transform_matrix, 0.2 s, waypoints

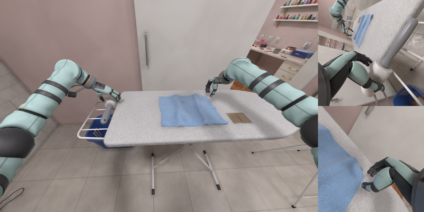R 728 -329 924, 0 0 -100, 100 6 0, 28, tips 13 19 104, 18 60 106, 4 60 105. L 705 219 906, 29 0 -96, 0 100 0, 67, tips 12 0 105, 18 -80 106, 3 -80 105. Camera 236 -6 1249, 77 -6 -64, -6 -100 2
right matrix: -0.063 0.998 0.005 0.728 0.998 0.063 -0.001 -0.329 -0.002 0.005 -1.000 0.924; gripper: 0.028; thumb: 0.013 0.019 0.104; index: 0.018 0.060 0.106; middle: 0.004 0.060 0.105
left matrix: -0.957 -0.002 0.291 0.705 -0.002 1.000 -0.002 0.219 -0.291 -0.002 -0.957 0.906; gripper: 0.067; thumb: 0.012 0.000 0.105; index: 0.018 -0.080 0.106; middle: 0.003 -0.080 0.105

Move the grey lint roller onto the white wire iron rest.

right matrix: -0.063 0.998 0.005 0.728 0.998 0.063 -0.002 -0.329 -0.002 0.005 -1.000 0.924; middle: 0.004 0.059 0.105
left matrix: -0.956 -0.001 0.292 0.705 -0.002 1.000 -0.002 0.218 -0.292 -0.003 -0.956 0.893; index: 0.018 -0.079 0.106; middle: 0.004 -0.079 0.105
